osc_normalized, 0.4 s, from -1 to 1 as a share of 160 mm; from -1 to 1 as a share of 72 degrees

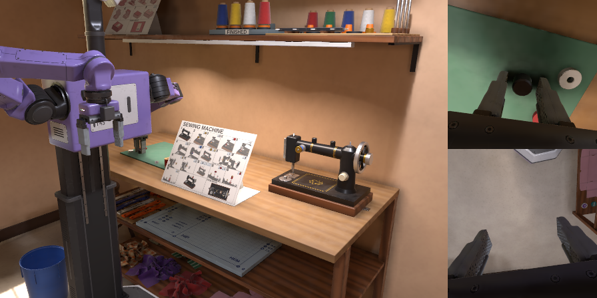R 368 -211 1154, 0 0 -100, 0 100 0, 94. L -392 506 824, 0 1 -100, -100 1 0, 42. Base. Camera 1246 -769 1445, -60 74 -29, 78 63 1

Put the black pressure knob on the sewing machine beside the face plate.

[0.000, 0.000, 0.000, 0.000, 0.000, 0.000, -1.00, 0.000, 0.000, 0.005, -0.001, 0.000, 0.000, 1.00, 0.000, 0.000, 0.000]
